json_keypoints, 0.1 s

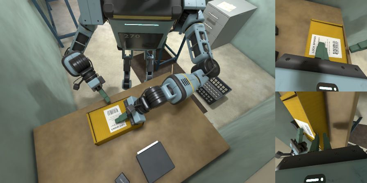R 490 -168 72, 54 54 -64, -61 -28 -74, 14. L 605 -101 88, 27 -74 -61, -94 -35 1, 0. Base. Camera 762 -27 638, -49 2 -87, 0 100 2
{"right": {"points": [425.8, -233.1, 149.2, 500.8, -163.1, 84.7, 480.1, -172.7, 59.2]}, "left": {"points": [572.7, -12.4, 161.9, 595.7, -104.9, 88.3, 614.5, -98.0, 88.2]}, "base": [0.0, 0.0, 0.000]}

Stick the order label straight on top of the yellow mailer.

{"right": {"points": [430.5, -231.2, 133.2, 505.5, -161.2, 68.7, 484.7, -170.7, 43.3]}, "left": {"points": [555.7, -20.4, 158.7, 578.0, -112.5, 84.4, 597.3, -105.4, 84.2]}}
